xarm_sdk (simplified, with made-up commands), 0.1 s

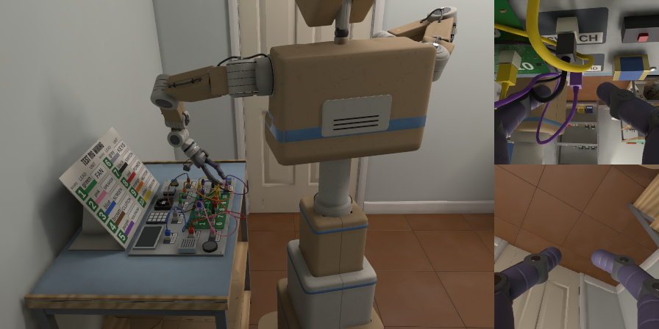R 322 -254 232, 17 4 -98, -26 97 0, 26, tips 0 -21 146, 0 21 147. L 291 347 56, -25 -62 -75, 95 -30 -6, 40, tips 0 26 146, 0 -30 147. Base. Camera -1027 427 772, 89 -12 -45, -16 -99 -5
right.set_servo_cartesian([321.7, -253.8, 231.5, -179.7, 10.1, -164.9])
right.set_gripper_position(173)
right.move_thumb(0.0, -21.4, 146.2)
right.move_index(0.0, 20.9, 146.5)
left.set_servo_cartesian([291.1, 346.8, 56.0, -175.2, 41.6, 75.4])
left.set_gripper_position(268)
left.move_thumb(0.0, 25.9, 146.2)
left.move_index(0.0, -30.4, 146.7)
base.move(0.0, 0.0, 0.0)

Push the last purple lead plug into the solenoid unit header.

right.set_servo_cartesian([321.9, -253.7, 231.4, -179.7, 10.1, -165.0])
right.set_gripper_position(174)
right.move_thumb(0.0, -22.0, 146.2)
right.move_index(0.0, 21.8, 146.6)
left.set_servo_cartesian([295.7, 358.8, 100.0, -175.3, 40.4, 77.2])
left.set_gripper_position(237)
left.move_thumb(0.0, 26.3, 145.9)
left.move_index(0.0, -26.2, 146.7)
base.move(0.2, 0.0, 0.0)
